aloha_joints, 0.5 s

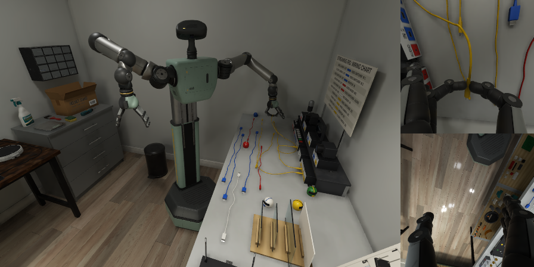R joints 31 130 -26 136 -72 31 56, 269 -468 367, 0 0 -100, 42 91 0, 126, tips 0 -75 145, 23 74 147, 0 74 147, -23 74 147. L joints 70 118 -103 102 -50 0 105, 200 686 117, 12 8 -99, -85 -50 -15, 2, tips 0 12 128, 23 -89 140, 0 -8 130, -23 -82 144. Torso joints 817. Base. Camera 1204 -614 764, -77 44 -46, 51 86 -2
[1.220, 2.051, -1.794, 1.783, -0.873, 0.000, 1.832, 0.02, 0.000, 0.012, 0.128, 0.023, -0.089, 0.140, 0.000, -0.008, 0.130, -0.023, -0.082, 0.144, 0.545, 2.268, -0.461, 2.374, -1.250, 0.533, 0.980, 1.00, 0.000, -0.075, 0.145, 0.023, 0.074, 0.147, 0.000, 0.074, 0.147, -0.023, 0.074, 0.147, 0.817, 0.000, 0.000, 0.000]

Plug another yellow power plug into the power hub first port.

[1.205, 2.135, -1.841, 2.125, -0.752, -0.141, 1.664, 0.00, 0.000, -0.007, 0.113, 0.023, -0.089, 0.140, 0.000, 0.023, 0.101, -0.023, -0.082, 0.144, 0.545, 2.270, -0.458, 2.372, -1.251, 0.537, 0.978, 1.00, 0.000, -0.075, 0.145, 0.023, 0.074, 0.147, 0.000, 0.074, 0.147, -0.023, 0.074, 0.147, 0.816, 0.000, 0.000, 0.000]
